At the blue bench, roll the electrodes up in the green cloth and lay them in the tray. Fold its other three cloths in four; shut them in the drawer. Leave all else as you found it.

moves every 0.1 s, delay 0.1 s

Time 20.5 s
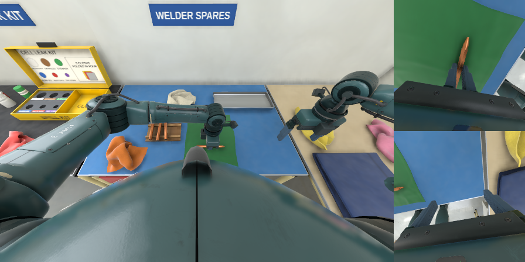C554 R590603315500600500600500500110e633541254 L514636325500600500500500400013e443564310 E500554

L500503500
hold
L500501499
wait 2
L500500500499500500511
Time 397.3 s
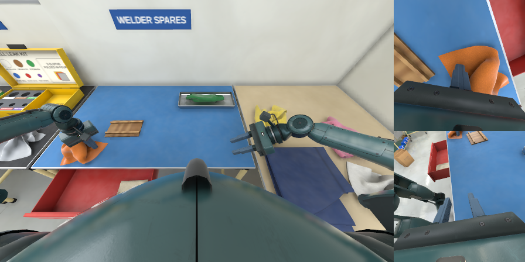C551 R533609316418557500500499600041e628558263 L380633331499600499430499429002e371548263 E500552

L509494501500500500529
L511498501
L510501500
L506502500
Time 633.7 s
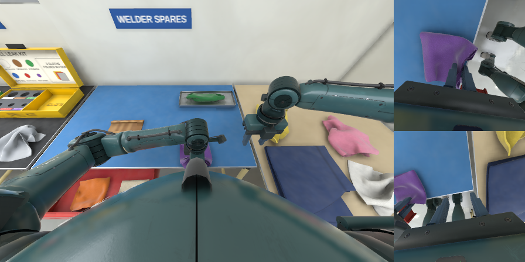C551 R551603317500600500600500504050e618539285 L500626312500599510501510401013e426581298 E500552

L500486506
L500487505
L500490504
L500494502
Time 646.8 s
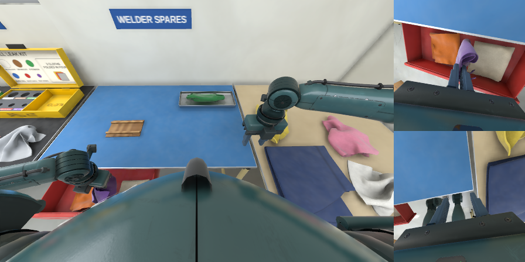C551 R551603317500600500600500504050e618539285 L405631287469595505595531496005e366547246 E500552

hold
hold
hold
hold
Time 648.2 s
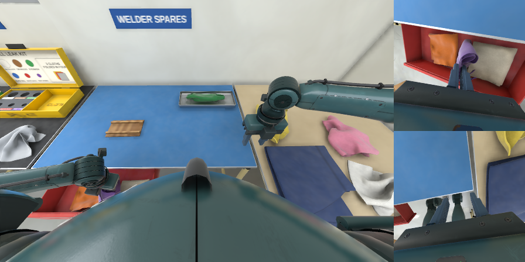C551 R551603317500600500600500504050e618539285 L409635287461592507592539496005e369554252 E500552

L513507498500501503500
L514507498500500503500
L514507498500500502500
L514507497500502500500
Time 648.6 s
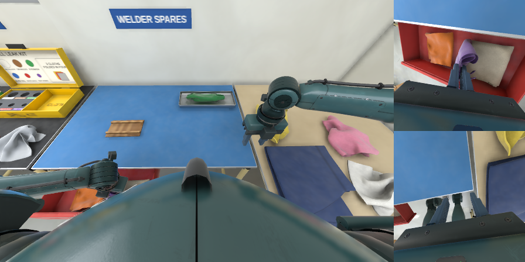C551 R551603317500600500600500504050e618539285 L414639286457590507590543495005e372561257 E500552

L514507497499502498500
L515507496499502497500
L515507495499502497500
L514507494499502497500
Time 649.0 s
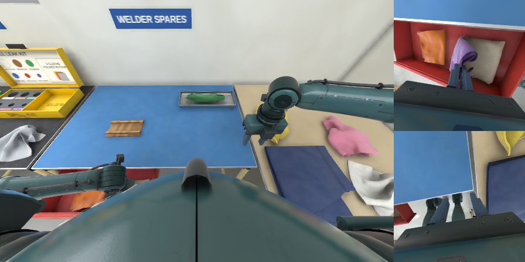C551 R551603317500600500600500504050e618539285 L421642284460591508591540492005e375567260 E500552

L514507494499502496500
L514507494498502494500
L514507494497503493500
L513508494497503493500
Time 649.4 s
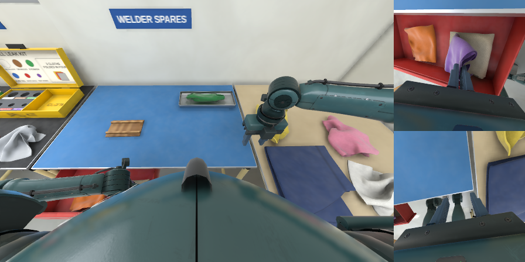C551 R551603317500600500600500504050e618539285 L427645282468594506594533487005e376569260 E500552

L511507495497502493500
L508505496498501494500
L505503497499501496500
hold
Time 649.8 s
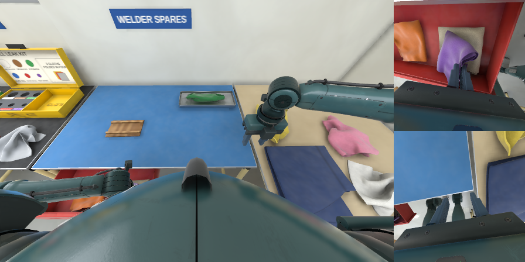C551 R551603317500600500600500504050e618539285 L431647280475597504596525485005e376569259 E500552

L501501500
hold
hold
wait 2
L501502500
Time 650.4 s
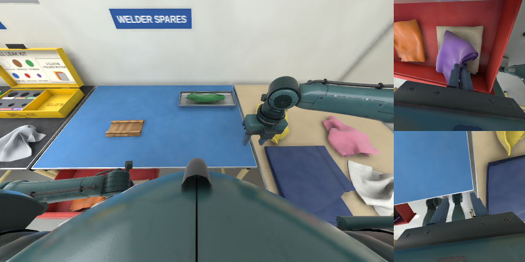C551 R551603317500600500600500504050e618539285 L431648280476597504596524484005e376570259 E500552

L503505500
L504507500
L505509500500499500500
L506509501
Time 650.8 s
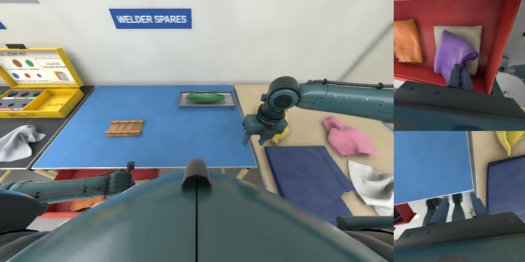C551 R551603317500600500600500504050e618539285 L432650280476597504596524484005e377571260 E500552

L506509502500499500500
L505508503501499499500
L505508505502498497500
L505507507503498497500e502501503
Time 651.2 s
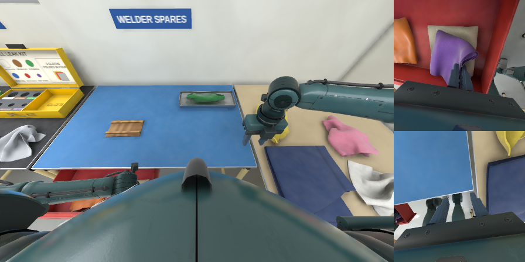C551 R551603317500600500600500504050e618539285 L435654281477597505596523486005e379574261 E500552

L505507509503499497500
L505507509503499497500
L505506509503498496500
L504505508503498496500
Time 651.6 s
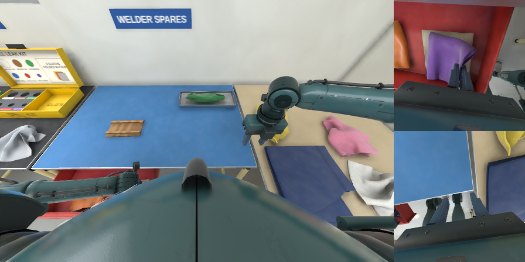C551 R551603317500600500600500504050e618539285 L437657285481598508597520490005e380575262 E500552

L502504508503499497500
L502503506502499498500
L501502504
L501501502500500499500
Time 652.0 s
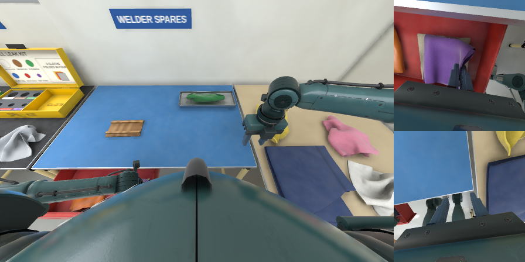C551 R551603317500600500600500504050e618539285 L438659288485598511598516492005e380575262 E500552

hold
hold
hold
L501501502501499499500
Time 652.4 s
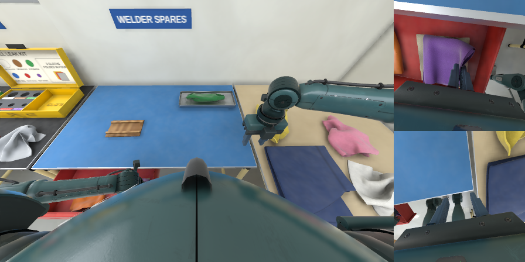C551 R551603317500600500600500504050e618539285 L438659288485598511598516492005e380575262 E500552

L502503505501499498500
L502504506501499497500
L502504506501499497500
L501504506502499496500
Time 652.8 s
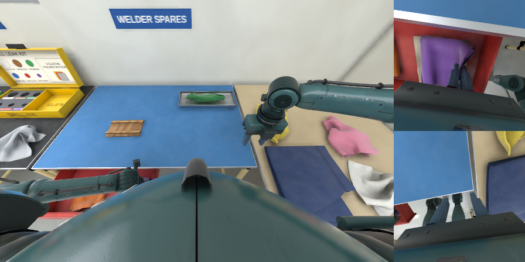C551 R551603317500600500600500504050e618539285 L439660290488599513599512494005e380576261 E500552

L501504505502498496500
L500502503
hold
hold
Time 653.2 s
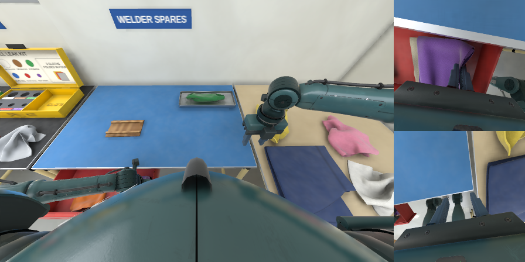C551 R551603317500600500600500504050e619539285 L439661292492599514600509496005e380575261 E500552

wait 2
L499497499
L498494499499500499500
L497490498498499499500
L495487497497499499500
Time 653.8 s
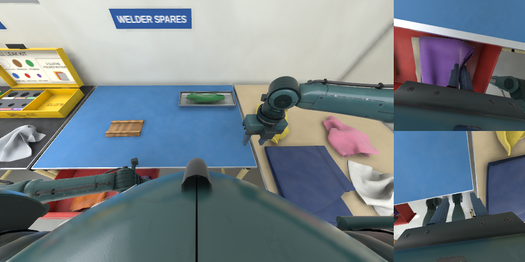C551 R551603317500600500600500504050e618539285 L438659291492599513600508497005e379573260 E500552

L494487496497499499500
L493487497497499499500
L493487498498498498500
L492487498498497498500
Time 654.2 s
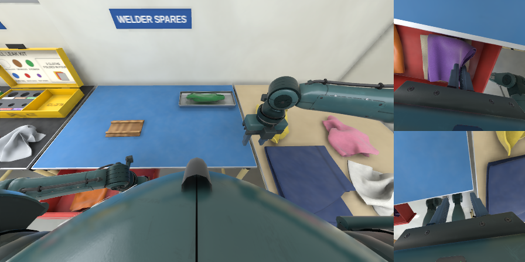C551 R551603317500600500600500504050e618539285 L436654290494599509600507498005e376570259 E500552

L491489497498497498500
L491489497498498497500
L490489498499498497500
L489489499499497498500
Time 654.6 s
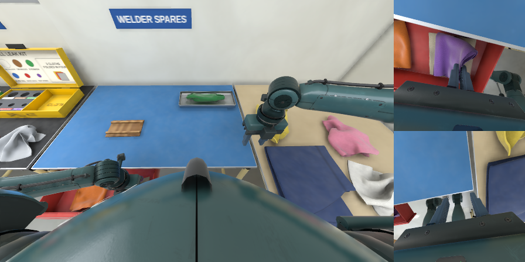C551 R551603317500600500600500504050e618539285 L432649289497600506600503501005e373564256 E500552

L489490499499497498500
L489490498499497498500
L489489498500497499500
L489489499500496500500
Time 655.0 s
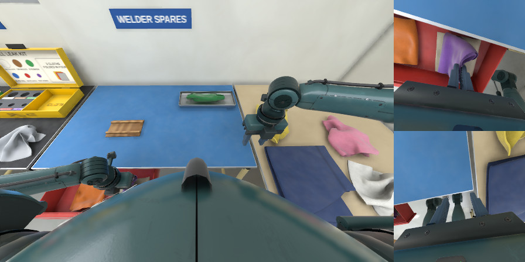C551 R551603317500600500600500504050e619539285 L427643288500600505600500506005e369556251 E500552

L490491500500496500500
L491493500500497500500
L494494499
L495496499500499500500
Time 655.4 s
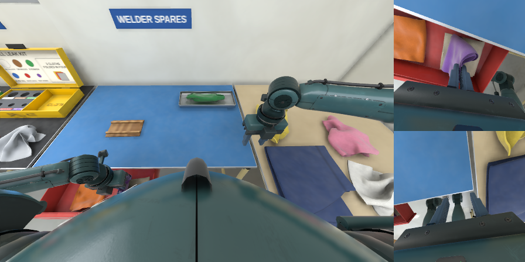C551 R551603317500600500600500504050e618539285 L423640288499600505599500511005e367551248 E500552

L497498500
hold
hold
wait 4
L500499500499500503500
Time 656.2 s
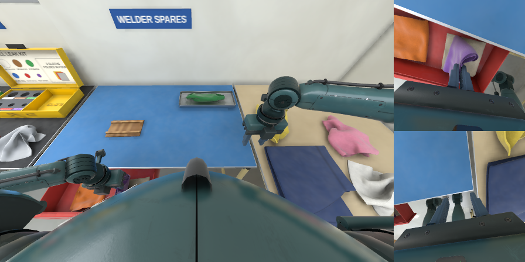C551 R551603317500600500600500504050e618539285 L422640288499600505599500511005e367551248 E500552

L499498500499500506500
L498497500499500509500
L496496500499501511500
L496495500499501512500
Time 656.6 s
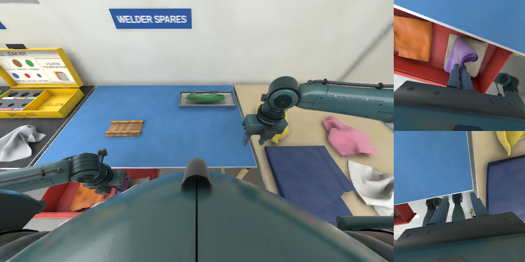C551 R551603317500600500600500504050e618539285 L422639288492600504599508511005e368553250 E500552

L496495500499501513500
L497496500499501513500
L497496500498501513500e509514518
L496495500498501513500
